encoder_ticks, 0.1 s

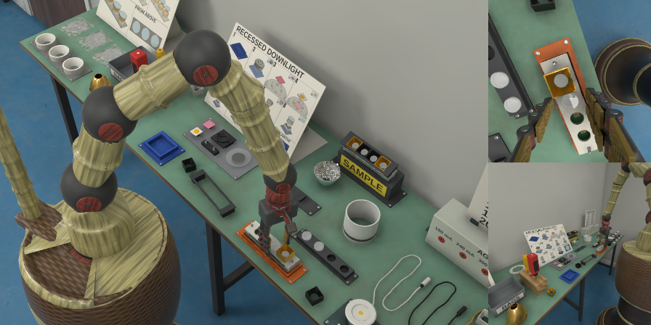R joints 44 21 27 113 0 18 -104, 351 -311 863, 0 0 -100, -86 50 1, 51. Torso joints 267. Base. Camera -492 -838 2287, 54 40 -74, 59 -81 -1
2552,2290,2360,3336,2049,2255,864,51,267,0,0,2048

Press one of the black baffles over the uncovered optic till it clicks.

2552,2268,2351,3345,2039,2275,872,51,267,0,0,2048
